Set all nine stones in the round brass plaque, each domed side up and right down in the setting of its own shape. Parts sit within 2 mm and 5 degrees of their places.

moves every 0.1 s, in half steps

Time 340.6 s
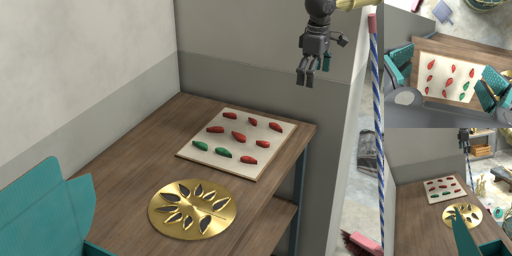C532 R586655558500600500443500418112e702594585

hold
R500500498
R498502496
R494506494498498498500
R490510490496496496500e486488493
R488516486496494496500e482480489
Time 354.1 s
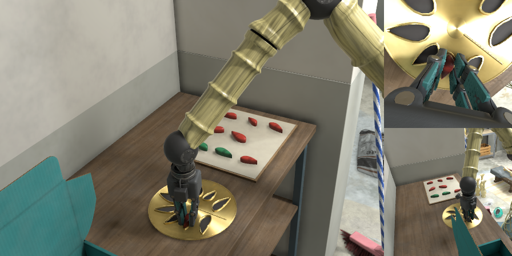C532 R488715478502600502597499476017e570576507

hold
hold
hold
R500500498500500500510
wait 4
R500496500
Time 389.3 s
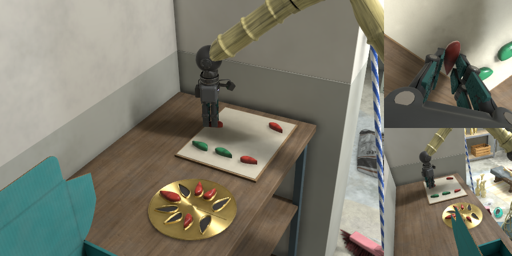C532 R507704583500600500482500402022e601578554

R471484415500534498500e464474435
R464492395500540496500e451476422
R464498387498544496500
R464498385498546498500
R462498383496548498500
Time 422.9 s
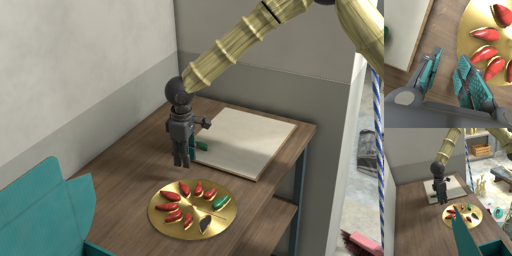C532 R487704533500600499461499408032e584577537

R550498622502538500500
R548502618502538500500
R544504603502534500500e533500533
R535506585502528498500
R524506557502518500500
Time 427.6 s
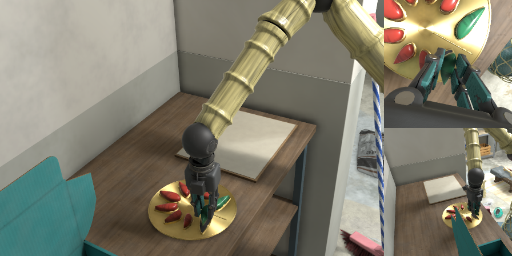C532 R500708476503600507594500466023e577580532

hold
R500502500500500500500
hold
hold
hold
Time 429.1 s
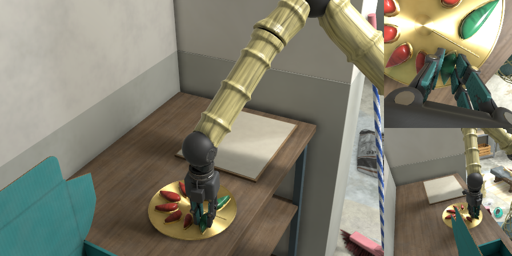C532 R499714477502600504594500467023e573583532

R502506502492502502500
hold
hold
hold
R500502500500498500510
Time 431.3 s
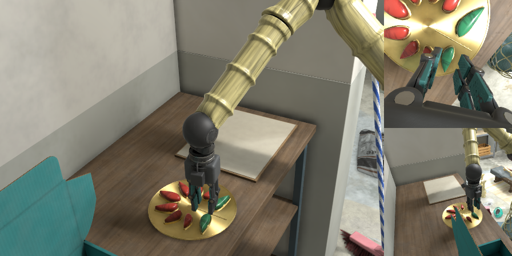C532 R500702477501600501594499465034e580580537

R521488515500528500540
R535480529500550500540
R551468540500572502537e568450498
R564458550500586502500e586440493
R568450554500594500500e595432483
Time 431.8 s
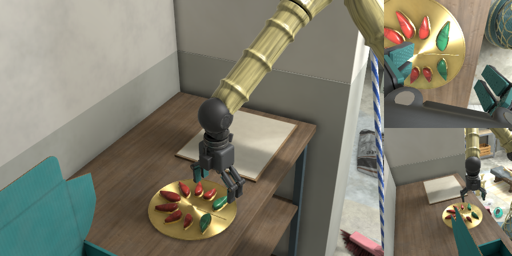C532 R511696486500600500563500423112e595569536

R568448554500594500500
R560450546500584500500
R551454540500572500500
R535466527502548498500
R519476515502526498500
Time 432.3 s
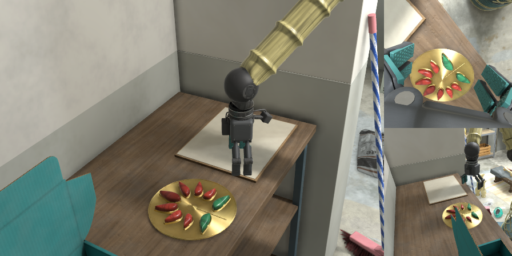C532 R526684497499600500497500400112e617555529

R506486506502512498500
Re504500504
R500498500
hold
hold
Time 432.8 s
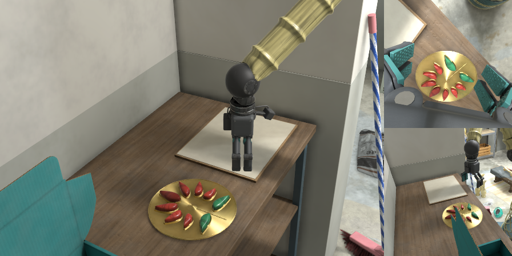C532 R526682498500600500492500400112e619554528

hold
hold
hold
hold
hold
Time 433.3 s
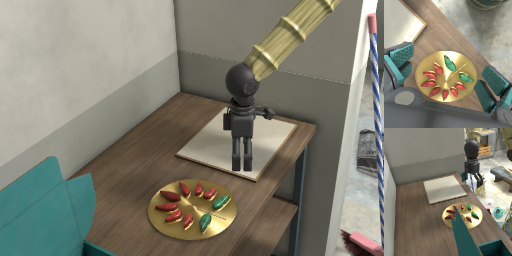C532 R526682498500600500492500400112e619554528

hold
hold
hold
hold
hold
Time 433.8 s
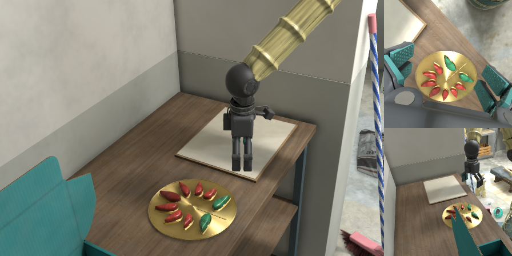C532 R526682498500600500492500400112e619554528

done
